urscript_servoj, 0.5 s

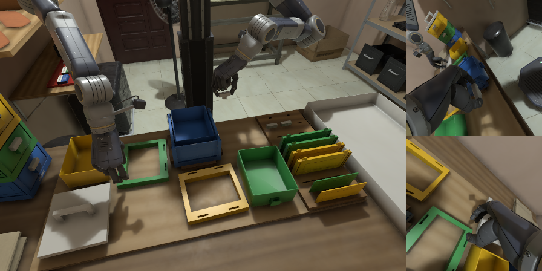R joints 52 88 -125 76 79 -33 37, 546 -330 106, -20 0 -98, 98 -1 -20, 34, tips 15 22 125, 24 71 125, 6 71 126, -10 40 66, -21 39 59. L joints 58 45 -101 119 59 -68 -33, 319 32 165, 10 1 -99, 0 100 1, 24, tips 15 -20 124, 15 -73 125, 7 -45 64, -10 -42 56, -22 -41 51. Torso joints 703. Base. Camera 980 -164 627, -70 12 -70, 19 98 -2
servoj([0.9001, 1.5369, -2.1832, 1.3230, 1.3809, -0.5812, 0.6396]) # right
rq_move(163) # right
set_thumb([0.015, 0.022, 0.125]) # right
set_index([0.024, 0.071, 0.125]) # right
set_middle([0.006, 0.071, 0.126]) # right
set_ring([-0.010, 0.040, 0.066]) # right
set_little([-0.021, 0.039, 0.059]) # right
servoj([1.0165, 0.7834, -1.7669, 2.0746, 1.0311, -1.1906, -0.5744]) # left
rq_move(191) # left
set_thumb([0.015, -0.020, 0.124]) # left
set_index([0.015, -0.073, 0.125]) # left
set_middle([0.007, -0.045, 0.064]) # left
set_ring([-0.010, -0.042, 0.056]) # left
set_little([-0.022, -0.041, 0.051]) # left
set_torso([0.703])
set_base([0.000, 0.000, 0.0000])

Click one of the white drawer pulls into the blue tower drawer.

servoj([0.9011, 1.5376, -2.1832, 1.3250, 1.3802, -0.5809, 0.6409]) # right
rq_move(164) # right
set_index([0.024, 0.072, 0.126]) # right
set_middle([0.006, 0.072, 0.126]) # right
servoj([0.4517, 0.6636, -1.5851, 1.9668, 0.7262, -1.2177, -0.2191]) # left
rq_move(231) # left
set_thumb([0.016, -0.042, 0.119]) # left
set_index([0.018, -0.051, 0.119]) # left
set_ring([-0.010, -0.042, 0.057]) # left
set_base([0.000, 0.000, 0.0002])
